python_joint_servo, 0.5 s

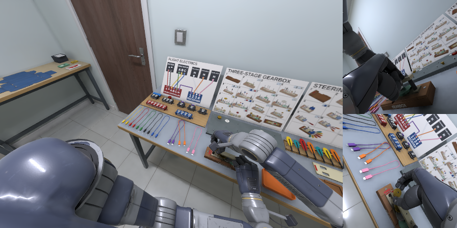R joints 36 63 -81 114 44 -80 40, 442 -40 82, -1 -1 -100, 87 50 -1, 24, tips 14 26 125, 24 65 125, 6 65 125, -10 43 56, -22 41 51. L joints -73 31 -1 60 -94 -93 90, 432 -150 71, 80 26 -54, -51 -18 -84, 0, tips 21 -44 80, 17 -48 124, 6 -43 74, -10 -40 66, -22 -38 60. Torso joints 509. Base. Camera 105 34 574, 64 31 -70, 43 -90 0
right.servo_j([0.630, 1.102, -1.419, 1.992, 0.764, -1.401, 0.707])
right.gripper.move(0.024)
right.move_thumb(0.014, 0.026, 0.125)
right.move_index(0.024, 0.065, 0.125)
right.move_middle(0.006, 0.065, 0.125)
right.move_ring(-0.010, 0.043, 0.056)
right.move_little(-0.022, 0.041, 0.051)
left.servo_j([-1.277, 0.543, -0.016, 1.040, -1.644, -1.616, 1.567])
left.gripper.move(0.000)
left.move_thumb(0.021, -0.044, 0.080)
left.move_index(0.017, -0.048, 0.124)
left.move_middle(0.006, -0.043, 0.074)
left.move_ring(-0.010, -0.040, 0.066)
left.move_little(-0.022, -0.038, 0.060)
torso.move(0.509)
base.move(0.000, 0.000, 0.000)

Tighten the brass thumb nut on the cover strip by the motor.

right.servo_j([0.648, 1.173, -1.336, 1.653, 1.546, -1.289, -0.622])
right.gripper.move(0.031)
right.move_thumb(0.015, 0.024, 0.124)
right.move_index(0.024, 0.069, 0.125)
right.move_middle(0.006, 0.069, 0.125)
right.move_ring(-0.010, 0.041, 0.063)
right.move_little(-0.021, 0.039, 0.058)
left.servo_j([-1.275, 0.538, -0.013, 1.033, -1.635, -1.615, 1.569])
left.move_thumb(0.021, -0.044, 0.081)
left.move_index(0.020, -0.034, 0.118)
left.move_middle(0.006, -0.043, 0.075)
left.move_ring(-0.010, -0.041, 0.066)
left.move_little(-0.022, -0.039, 0.061)
